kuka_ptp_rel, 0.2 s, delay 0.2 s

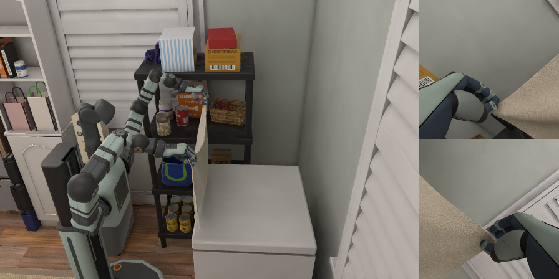R joints 163 30 80 109 73 -4 -14, 452 -77 385, 50 8 -86, 85 13 50, 0, tips 14 41 101, 18 54 105, 4 52 104, -10 48 102. L joints 171 67 68 83 84 -9 -71, 452 441 385, 45 -6 -89, -89 -4 -45, 0, tips 13 -41 101, 19 -45 104, 4 -46 104, -11 -42 102. Torso joints 585. Camera 641 -1144 1127, -9 85 -51, 100 9 -3

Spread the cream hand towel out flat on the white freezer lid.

R: PTP_REL {A1 3.22, A2 -2.39, A3 -2.25, A4 -0.05, A5 1.78, A6 -2.67, A7 6.27}
L: PTP_REL {A1 -0.01, A2 -0.12, A3 -0.01, A4 -0.14, A5 0.00, A6 -0.04, A7 -0.03}
L: GRIP(0.5)
